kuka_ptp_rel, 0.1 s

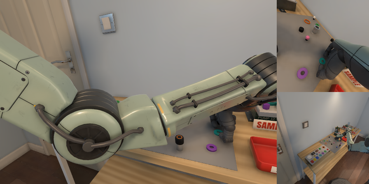R joints 28 34 66 35 -88 -70, 686 -177 0, 0 0 -100, 71 71 0, 22, tips 22 27 129, 22 85 130, 8 52 90, -13 49 80. Torso joints 588. Camera 244 -344 333, 57 74 -35, 76 -64 -12

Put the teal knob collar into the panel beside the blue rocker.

PTP_REL {A1 0.02, A2 -0.10, A3 0.01, A4 0.00, A5 0.07, A6 -0.07}
GRIP(19.7)
SET_thumb({thumb_x 0.0, thumb_y 2.3, thumb_z 0.0})
SET_index({index_x 0.0, index_y -2.0, index_z 0.0})
